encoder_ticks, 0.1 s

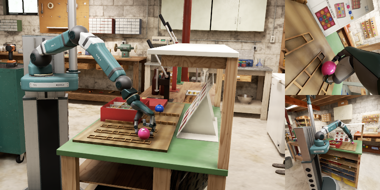R joints -43 62 70 7 -30, 601 491 888, 30 -13 -94, 40 91 0, 32, tips 15 13 124, 15 78 125, 6 43 70. Torso joints 689. Base. Camera 1797 217 1308, -96 21 -20, 21 98 3
1564,2750,2849,2125,1706,32,15,13,124,15,78,125,6,43,70,689,0,0,2048

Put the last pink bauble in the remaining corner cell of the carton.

1565,2751,2849,2125,1705,17,15,20,123,16,73,125,6,43,67,689,0,0,2048
